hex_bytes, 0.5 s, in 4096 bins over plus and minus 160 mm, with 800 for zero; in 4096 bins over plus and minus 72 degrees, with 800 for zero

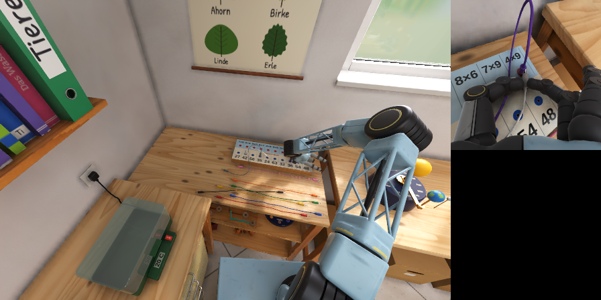R 513 881 790, 59 70 40, 68 -16 -72, 4, tips 0 -16 158, 30 113 166, 0 12 161, -30 112 167. Base. Camera 933, 0 72 70, 100 0 0

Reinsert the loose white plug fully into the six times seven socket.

8798046918187FC822FFF80080080080075D85B80080080080079A83C800800800
